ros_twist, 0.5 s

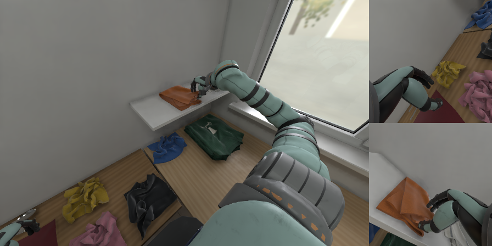R 429 -435 1262, 35 -8 -93, 91 -20 36, 34, tips 13 16 105, 18 63 106, 3 63 106. L 373 241 1054, 0 0 -100, -98 20 0, 36, tips 13 -15 104, 17 -64 105, 3 -63 105. Base. Head -40 40. Camera 64 -55 1532, 58 -49 -65, -64 -77 1

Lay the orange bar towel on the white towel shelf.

right_twist: {linear: {x: 0.020, y: -0.004, z: -0.019}, angular: {x: 0.12, y: 0.58, z: -0.04}}
right_gripper: {position: 0.034}
right_thumb: {thumb_x: 0.000, thumb_y: 0.000, thumb_z: 0.000}
right_index: {index_x: 0.000, index_y: 0.000, index_z: 0.000}
right_middle: {middle_x: 0.000, middle_y: 0.000, middle_z: 0.000}
left_twist: {linear: {x: 0.001, y: 0.000, z: 0.000}, angular: {x: 0.00, y: 0.00, z: 0.00}}
left_gripper: {position: 0.036}
left_thumb: {thumb_x: 0.000, thumb_y: 0.000, thumb_z: 0.000}
left_index: {index_x: 0.000, index_y: 0.000, index_z: 0.000}
left_middle: {middle_x: 0.000, middle_y: 0.000, middle_z: 0.000}
cmd_vel: {linear: {x: 0.000, y: 0.000}, angular: {z: 0.000}}
head: {pan: 0.00, tilt: 0.00}
